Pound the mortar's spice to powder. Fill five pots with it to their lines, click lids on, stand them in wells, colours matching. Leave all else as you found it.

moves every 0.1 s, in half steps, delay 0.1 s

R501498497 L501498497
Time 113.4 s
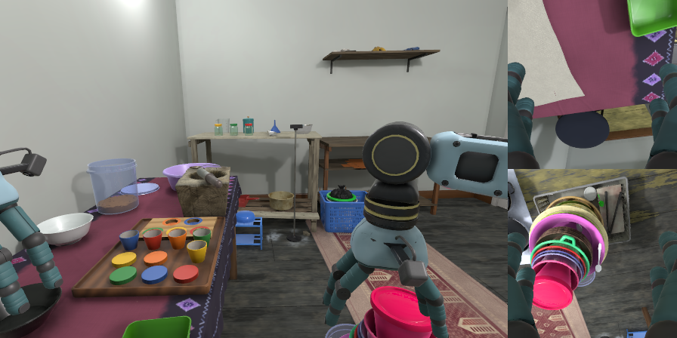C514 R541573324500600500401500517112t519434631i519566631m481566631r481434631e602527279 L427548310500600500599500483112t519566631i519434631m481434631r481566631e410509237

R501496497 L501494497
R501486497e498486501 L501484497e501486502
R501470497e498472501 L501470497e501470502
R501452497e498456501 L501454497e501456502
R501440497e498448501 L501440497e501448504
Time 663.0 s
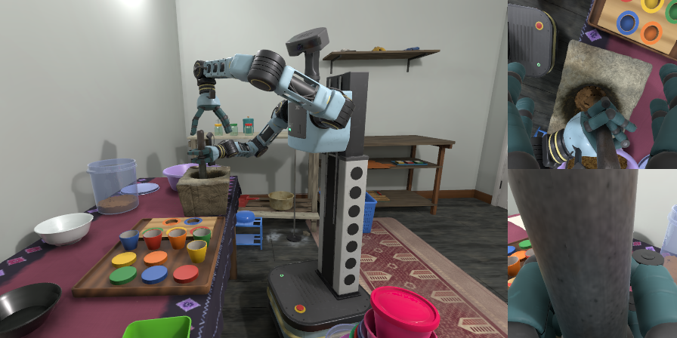C514 R435558505433505426426500567000t519513614i519483584m481480580r481510603e508560612 L460522492507598480407500464112t519566631i519434631m481434631r481566631e510477449

R559432502e484472528
R566592504m500497504e578546500
R557574513i500494500e557532515
R540402525i500495501e466446538
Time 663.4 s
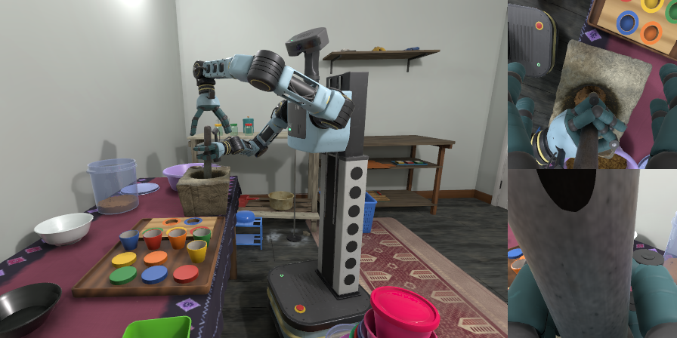C514 R443555505432504426426500568000t519513614i519483584m481480580r481510603e512561615 L460523492508598480407500464112t519566631i519434631m481434631r481566631e510477449

R523418532i500496501e467446548
R515568535501500497500e555516520
R514602531505500496500e561524520
R510440526503500497500e471450534
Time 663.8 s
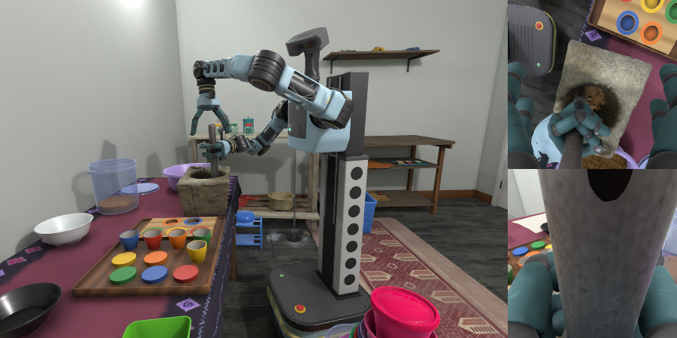C514 R446554510432504427427501568000t519513614i519483584m481480580r481510603e515560620 L459523492508598481407500464112t519566631i519434631m481434631r481566631e510478449

R507398521505500496500e439428540
R497530516503500497500e513500508
R502612512e555536495
R502490512e488478516
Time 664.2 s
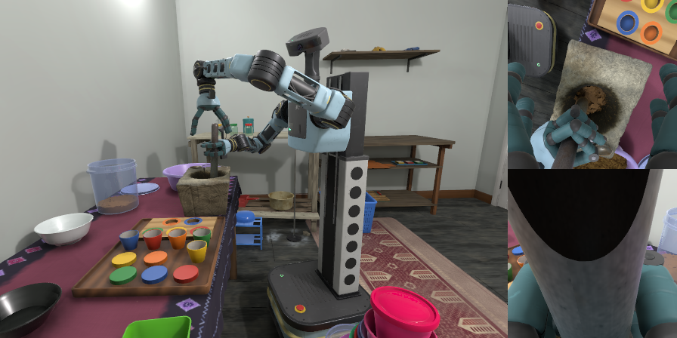C514 R445552513432505427427501568000t519513614i519483584m481480581r481510603e515558623 L459523492508598480407500464112t519566631i519434631m481434631r481566631e510477449

R506382513m500497503r500508488e428418536
R497480516e478470522
R499616511e556544484
R501556508e521514500
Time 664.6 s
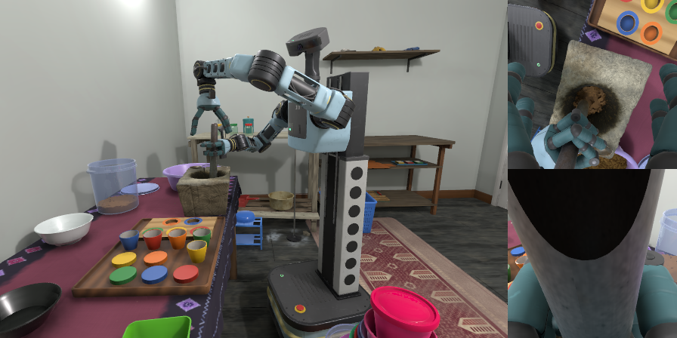C514 R445548515432505427427501568000t519513614i519483584m481480581r481510604e513555625 L459523492508598480407500464112t519566631i519434631m481434631r481566631e510478449

R506390504e435426527
R502428508m500497504e448442527
R502580506e534530489
R506614504e548544487
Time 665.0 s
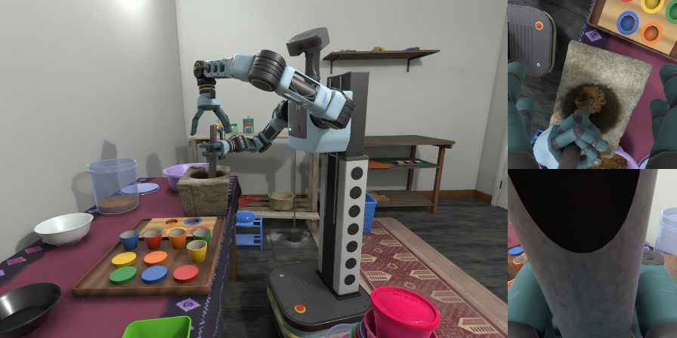C514 R444545515432504427427501568000t519513614i519483584m481479581r481510604e511553626 L459523492508598481407500464112t519566631i519434631m481434631r481566631e510478449

R503460503e471464514
R503384510507500496500m500498505r500509488e426410537
R495496510505500496500e484478516
R499624509e555552480
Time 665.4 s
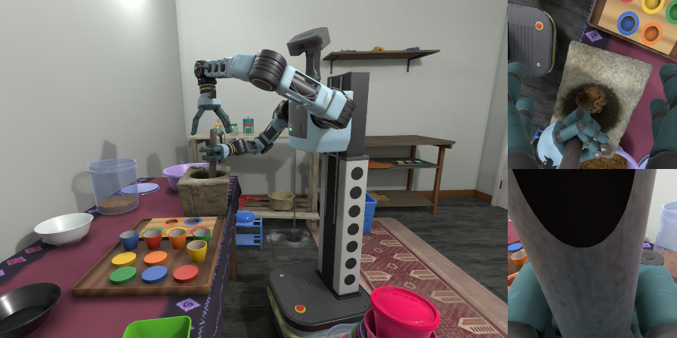C514 R443545516432504427426500568000t519513614i519483584m481479581r481510604e509550627 L459523491508598481407500464112t519566631i519434631m481434631r481566631e510477449

R499548504m500499506e512512498
R500382506e433416528
R494426508m500499506r500509488e444434529
R492580507506500498500m500499506e531532486
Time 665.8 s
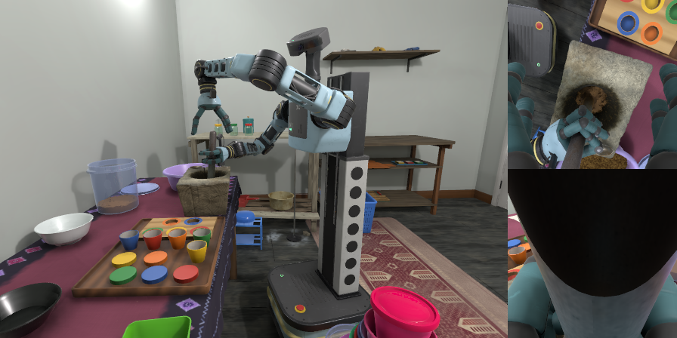C514 R442545516432503427427501568000t519513614i519483584m481480581r481510604e508548628 L460523491507598481407500464112t519566631i519434631m481434631r481566631e510477449

R493626504r500508488e558568471
R487490500m500498505e495506491
R483344499i500494500e421426515
R482322495505500496500i500494499e413420516
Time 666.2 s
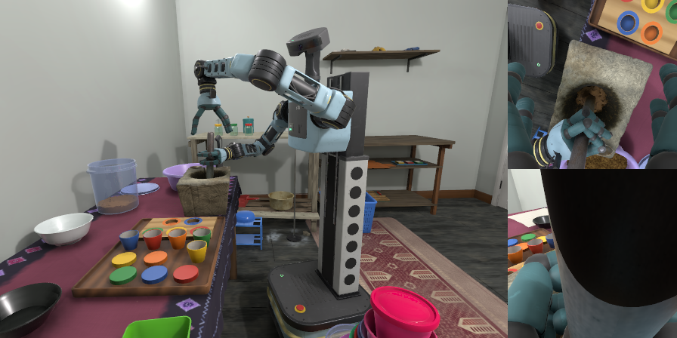C514 R440552517432504427427501568000t519513614i519483584m481480581r481510604e511553625 L460522492507598480407500464112t519566631i519434631m481434631r481566631e510478449

R499374496m500498504e437436512
Rm500497504r500508488e473468507
Ri500495501e487484504
Re490490503
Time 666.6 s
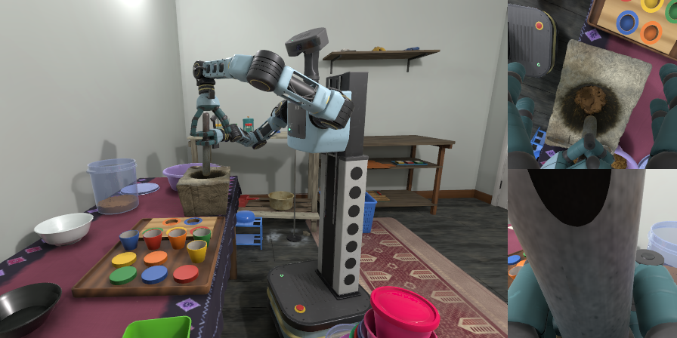C514 R438533516432505427426500568000t519513614i519483584m481480581r481510604e504547626 L460523492508598480407500464112t519566631i519434631m481434631r481566631e510477449

Ri500496501m500497503e490490503
Re490488503
R504494499e490488503
R493556492504500499500m500496503e513524489
